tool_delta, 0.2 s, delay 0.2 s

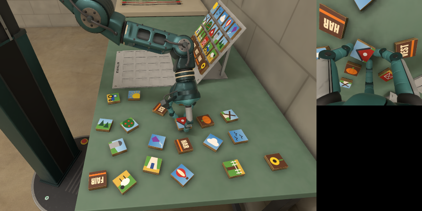R 92 532 493, 1 100 -3, -22 3 98, 44, tips 0 -51 153, 17 10 152, -17 10 152. Base. Camera 1378, 1 69 72, 100 -1 0

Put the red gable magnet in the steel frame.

R504532465499500487485t500506499i498499499m502499499 B500500500
